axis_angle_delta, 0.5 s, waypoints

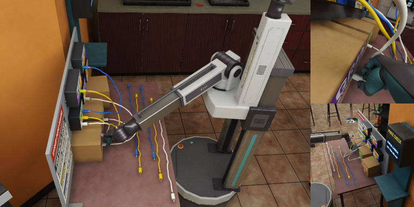R 708 306 802, 36 10 -93, 11 -99 -7, 9, tips 11 36 121, 24 61 123, 5 59 123, -8 28 66, -17 31 57. Base. Camera 466 1374 2095, -2 -75 -66, -100 -3 6

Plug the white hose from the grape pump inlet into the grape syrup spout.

position: 0.2 0.2 -0.1; rotation: 0.48 -0.53 0.70 0.7; gripper: 0.0; thumb: 0.7 2.8 -1.3; index: -0.3 -1.7 -0.5; middle: 0.1 -1.7 -0.8; ring: 0.0 0.0 -0.3; little: 0.1 0.0 0.1
base: 0.0 0.0 0.0
